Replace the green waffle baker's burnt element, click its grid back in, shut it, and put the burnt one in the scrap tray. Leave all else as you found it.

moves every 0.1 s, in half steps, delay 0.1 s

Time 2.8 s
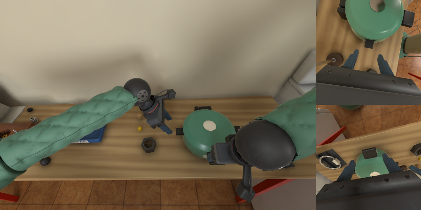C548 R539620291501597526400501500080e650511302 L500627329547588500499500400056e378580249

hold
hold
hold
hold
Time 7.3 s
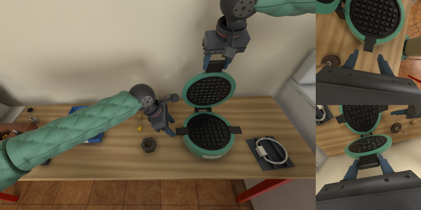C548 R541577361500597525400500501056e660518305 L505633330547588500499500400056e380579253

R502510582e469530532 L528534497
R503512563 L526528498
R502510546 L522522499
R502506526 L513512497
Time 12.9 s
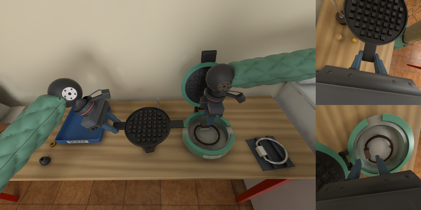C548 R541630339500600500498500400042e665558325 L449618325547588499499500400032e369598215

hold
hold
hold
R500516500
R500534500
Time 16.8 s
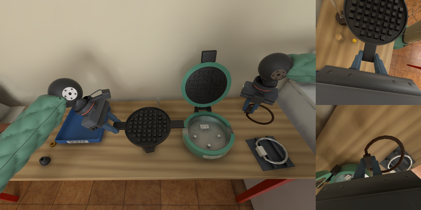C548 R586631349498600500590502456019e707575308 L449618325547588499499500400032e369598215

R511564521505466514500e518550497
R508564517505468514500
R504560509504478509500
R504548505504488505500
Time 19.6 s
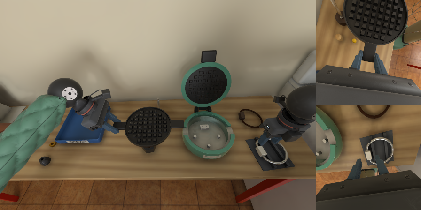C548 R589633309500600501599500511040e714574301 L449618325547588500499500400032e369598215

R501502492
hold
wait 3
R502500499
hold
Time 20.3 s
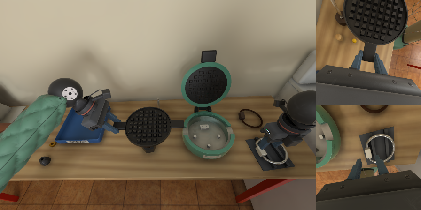C548 R589633308500600500599500511040e714574302 L449618325547588499499500400032e369598215

hold
hold
R502514499
R502530499
R503542500498500501500
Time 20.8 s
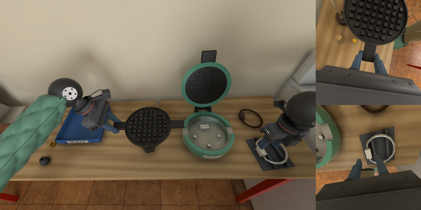C548 R589636308500600500599500511040e714576302 L449618325547588500499500400032e369598215

R501544502
R502542499e496520508
R502534499e493514508
R502518499e496510505
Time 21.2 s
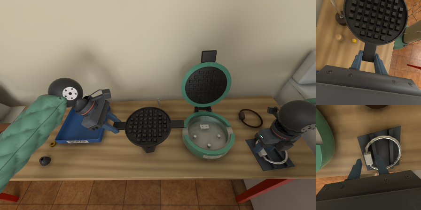C548 R589645308500600500599500511040e714581303 L449618325547588499499500400032e369598215

Re494510505
hold
R502498499500500500460
R502498499
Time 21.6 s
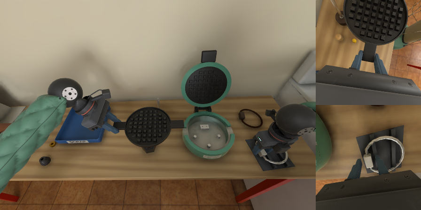C548 R589647308500600500599500511040e714581303 L449618325547588499499500400032e369598215

hold
hold
hold
hold
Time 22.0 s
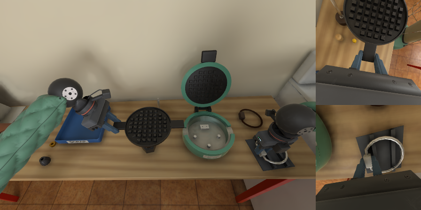C548 R589647309500600500599500511019e714581304 L449618325547588499499500400032e369598215

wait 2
R502480499
R502464499500504500500
R503452498500516500500
R503448498500528500500
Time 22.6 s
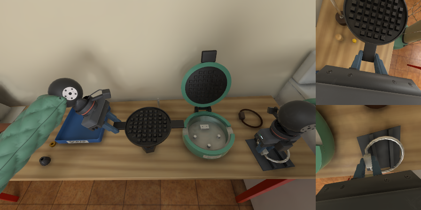C548 R589641309500600500600500506019e714578303 L449618325547588499499500400032e369598215

R500444497500534500500e495466496
R499444498500536500500e492462496
R492452503500536500500
R485464509500536500500
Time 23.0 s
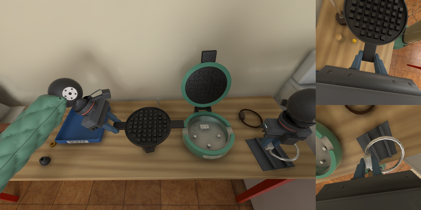C548 R588630309500600500598500480019e714571301 L449618325547588499499500400032e369598215

R473476518500536500500
R464486522500536500500
R457494526500536500500e450482533
R455498527500534500500
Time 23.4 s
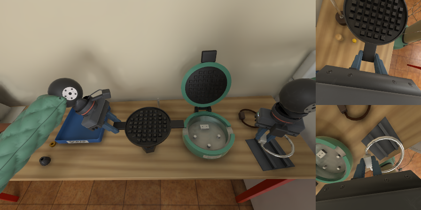C548 R580627314500600499589500454019e706566306 L449618325547588499499500400032e369598215

R455498527500536500500
R455498527500536500500
R457496526503536500500
R457496526503536500500e447484526
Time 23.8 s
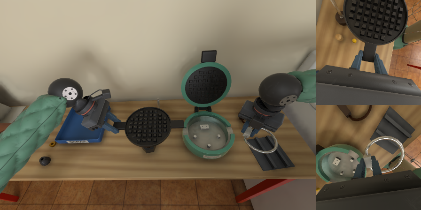C548 R570627320500600500573500432019e696564312 L449618325547588499499500400032e369598215

R455496527500536500500
R455496527500536500500
R455498527501536502500
R455498527501536502500
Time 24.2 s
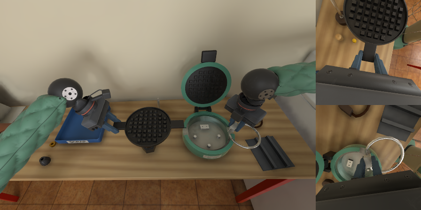C548 R560627327500600500552500415019e686561317 L449618325547588499499500400032e369598215

R457498526500536500500e446490521
R455498527500536500500e443490521
R455502527501536502500e447496520
R455506527501536502500e449500522
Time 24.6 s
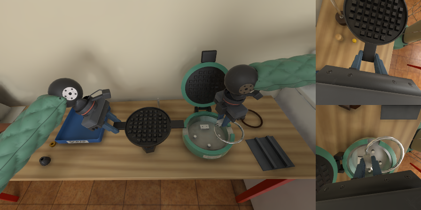C548 R550628333500600500527500404019e675558321 L449618325547588499499500400032e369598215

R459512526501534502500e450504521
R461514525501532502500e453504518
R469512519501526502500
R479506511501520502500
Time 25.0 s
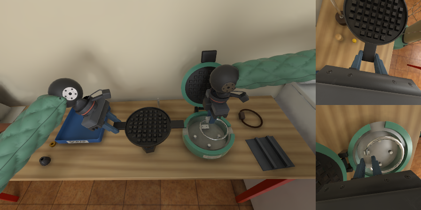C548 R542631339499600500504500400019e667557324 L449618325547588499499500400032e369598215

R492502503
hold
hold
hold
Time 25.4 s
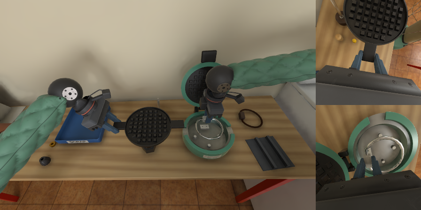C548 R541632340499600501500501400019e666558325 L450618325547588499499500400032e369598215

R500512497498500501500
R500528497
R502534499
R502532499
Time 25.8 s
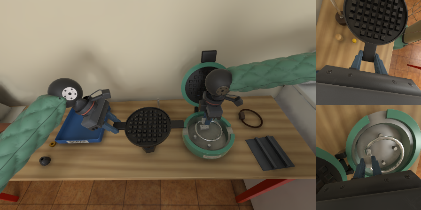C548 R540637340498600500500500400019e665561326 L449618325547588499499500400032e369598215

R500526497
R500520497e486512508
R502516499
R503512498
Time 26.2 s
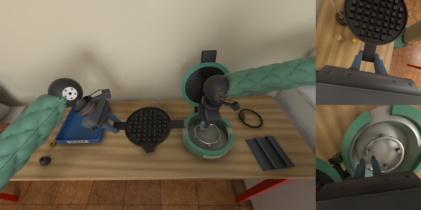C548 R540642340499600500499500400019e665563327 L449618325547588500499500400032e369598215

R500508497
hold
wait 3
R502504499
R502512499
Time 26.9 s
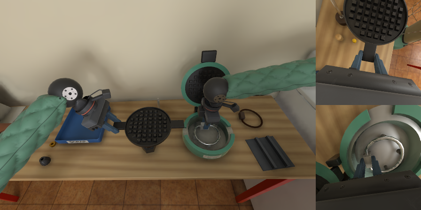C548 R540644340499600500499500400019e665564327 L449618325547588499499500400032e369598215

R502518499
R500524497
R500524497
R500524497
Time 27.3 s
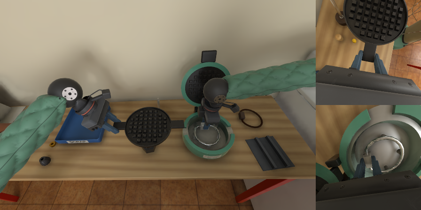C548 R540644340498600500499500400019e665565327 L450618325547588500499500400032e369598215

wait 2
R502514499
R502506499
R502500499
R502494499
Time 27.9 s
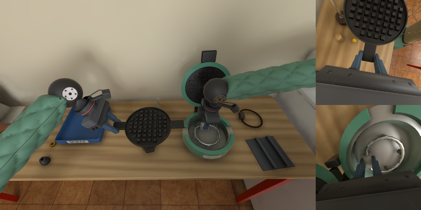C548 R540644340498600500499500400019e665565327 L449618325547588499499500400032e369598215

hold
hold
R502494499500500500519
hold
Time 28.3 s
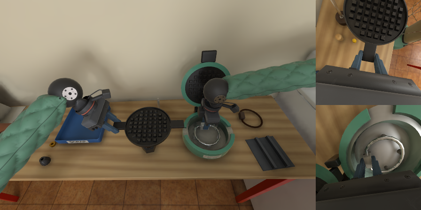C548 R540644340498600500499500400019e665565327 L449618325547588499499500400032e369598215

hold
hold
hold
hold
R500484497
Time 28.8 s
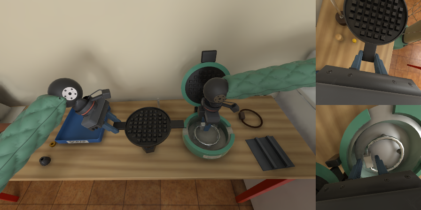C548 R540644340498600500499500400038e665565327 L449618325547588499499500400032e369598215

R500464497e490484497
R508438491500500500462e500470490 L513496497
R521414484e514462482 L533500500
R538406471499500498500e530462477 L560506502
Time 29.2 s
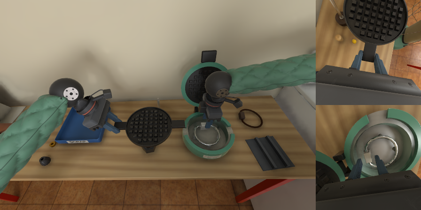C548 R542632338499600500499500400023e667558324 L452619325547588500499500400032e369598217

R551412458e541462471 L585510505
R553430457 L602514508
R542448466 L607516508e514462570
R526468478499500498500 L609516507e516458573
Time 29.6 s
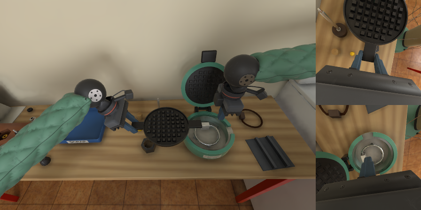C548 R551617330499600500499500400000e677550317 L472623327547588499499500400033e371591228

L608514506e520454575
R502496496 L603516506
L600518506
R503496498 L592522505
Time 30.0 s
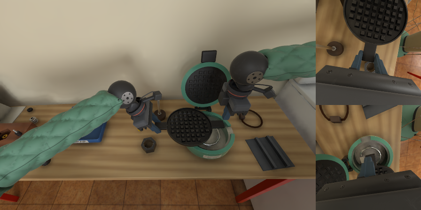C548 R552616329500600499500499400000e678549317 L494627328547588499499500400033e376582243

L584526504
L568526503e527476562
L552524503e523482550
L533514500e517496535
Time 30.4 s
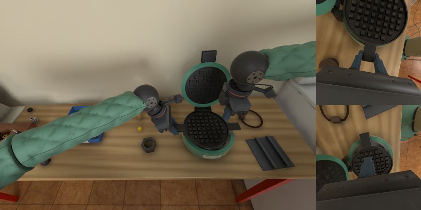C548 R553616329500600499500499400000e678549317 L509634329547588499499500400032e381577256

L514504499
hold
hold
L503496498500500497500
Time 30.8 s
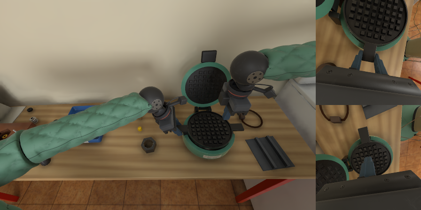C548 R552615329500600499500499400000e678549317 L511635329547588499499500400032e382577257

L503496498
R494506499 L502500499
R482520499 L502506499
R468536497502500499500 L500512497
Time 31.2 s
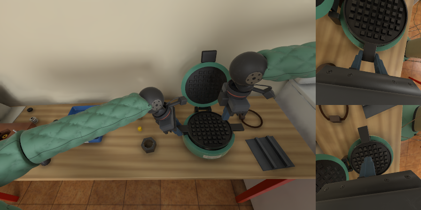C548 R551618329500600499499499400000e676550318 L511636329547588500499500400032e382578258

R455550497 L500514497
R456550498e446524529 L502512499500500497500
R465542497e457520523 L503512498
R478526497501502502500 L503508498500500500524
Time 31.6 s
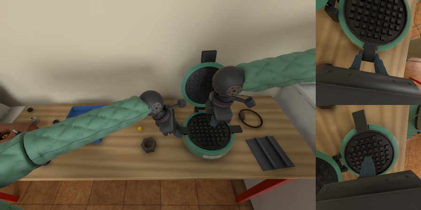C548 R541628329500600500500500400000e666554323 L511640329548588499499500400032e382579258

hold
hold
hold
hold
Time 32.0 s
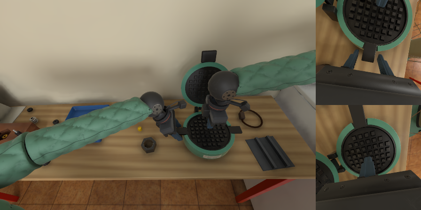C548 R540630329500600500499500400000e665554324 L511640329548588499499500400056e382579258

hold
hold
hold
R502510499
R502524499
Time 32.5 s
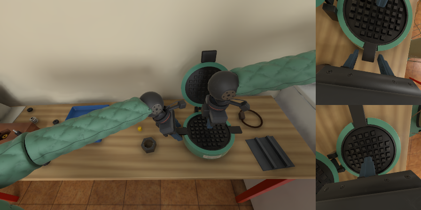C548 R540630329500600500499500400000e665555324 L511640329548588499499500400056e382579258

R502530496
R502526496
R500522497
R502516499
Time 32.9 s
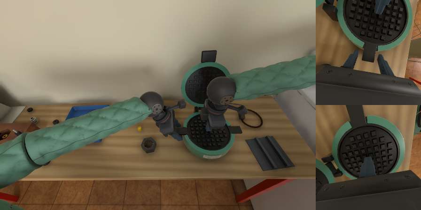C548 R540636329500600500499500400000e664558325 L511640329548588499499500400056e382579258

R502520499e492512506
R502524499e492514506
R503514498
R503500498
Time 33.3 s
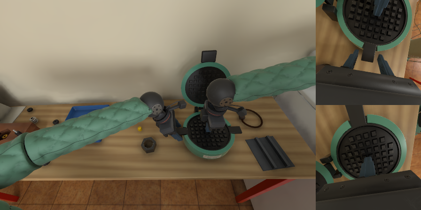C548 R540637329500600500499500400000e664558325 L511640329548588500499500400056e382580258

R503482498
R503464498
R502458496 L504494495
R502466496
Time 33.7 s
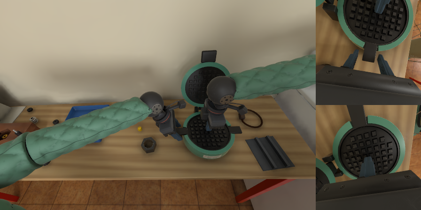C548 R540632329500600500499500400000e665556324 L511640330548588499499500400056e382580258

R500480497
hold
hold
hold
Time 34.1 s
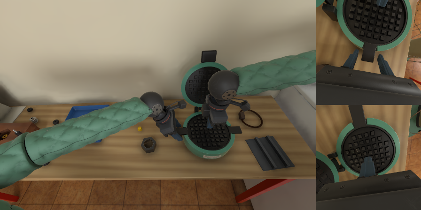C548 R540629329500600500499500400000e665555324 L511640329548588499499500400056e382579258

R503486500501508502540 L490480497500500500524
R501474504501516502540e499486496 L476462498
R500458507501526504540e501478492 L460442498
R500448510502534506540 L450426498
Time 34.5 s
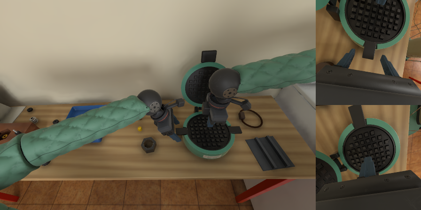C548 R540626330499600500490500400019e666551322 L507635330548588499499500400080e380580253

R501446512503536508540 L446418499
R501446512502538506534 L446422499
R501444512502538506500 L459438499e493494475
R500442513502538506500e498466484 L473456498e497494487
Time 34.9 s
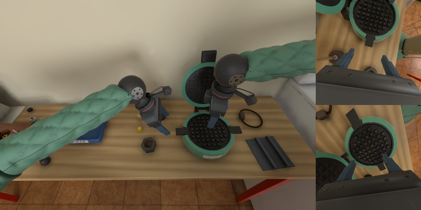C548 R540614333495600503463501407082e668545318 L495619330548588500499500400080e377580244

R500444513504538505500 L489476499
R500444513504538505500
R502446516503538508500 L502498499
R503448520503538508500
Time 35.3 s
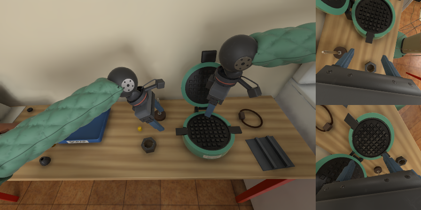C548 R540603336492599507438501421082e669537314 L492615330548588499499500400080e376580243

R502452526504538505500e489470486
R502456532505538504500
R501460537507538502500
R502462542507538502500
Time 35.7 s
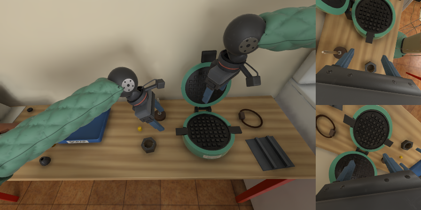C548 R540593343492599513418501442082e668529310 L492615330548588499499500400080e376580243

R503462543507538502500
R504462545507538502500e476474491
R503462543507538502500e473474491
R503464540507538502500e472478493
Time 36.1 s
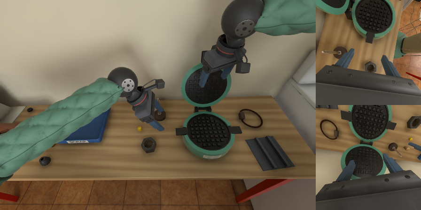C548 R540586353495598519405501468082e664523307 L492615330548588499499500400080e376580243

R504462542507538502500e471480495
R503464540507534502500e470484498
R504472532507528502500e473490501
R503478520504520502500e477494503
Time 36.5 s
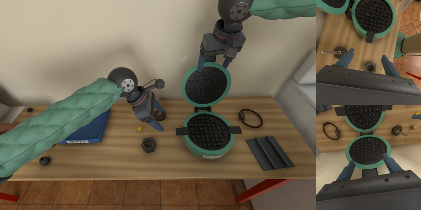C548 R540579362499597524400501494082e660518304 L492615330548588499499500400080e376580243

R502488509503510500500
hold
hold
R503496498
